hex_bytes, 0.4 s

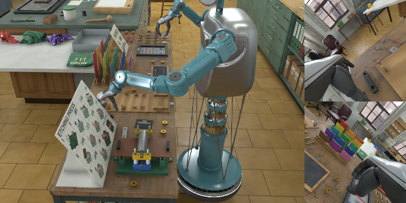R 76 739 2055, 0 100 0, -100 0 4, 27, tips 14 26 124, 21 68 125, 4 68 125. L -243 895 1349, 0 100 0, 100 0 6, 71, tips 15 11 123, 16 -105 124, 6 -44 77. Base. Camera 949, 0 53 85, 100 0 0

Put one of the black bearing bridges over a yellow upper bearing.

800800800800800800B6F8008008008008008008008008008347F58808008008005277FE7C180880283780D7FD7FB7F0800800800
